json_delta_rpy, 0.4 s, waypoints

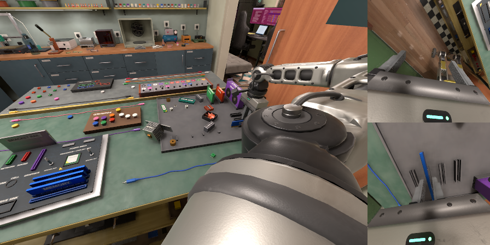R 134 -636 52, 0 -1 -100, 73 -69 0, 19. L 380 384 317, 0 0 -100, 0 -100 0, 110. Base. Head -55 40. Camera 89 -70 438, 44 -63 -64, -82 -57 0

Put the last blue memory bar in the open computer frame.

{"right": {"position": {"x": 0.1, "y": -0.1, "z": 8.0}, "grip": 0.00}, "left": {"position": {"x": 0.2, "y": 0.2, "z": -0.2}}}
